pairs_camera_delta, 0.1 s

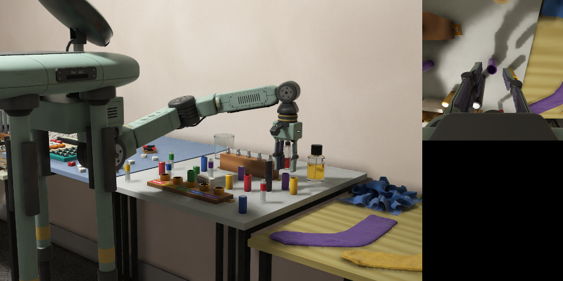R 250 83 1803, 0 98 19, 75 13 -65, 41. Base. Camera 512, 0 -98 -19

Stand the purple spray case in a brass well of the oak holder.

position x=-1 y=+20 z=+5 | base forward=+0 left=+0 turn_left=+0.0
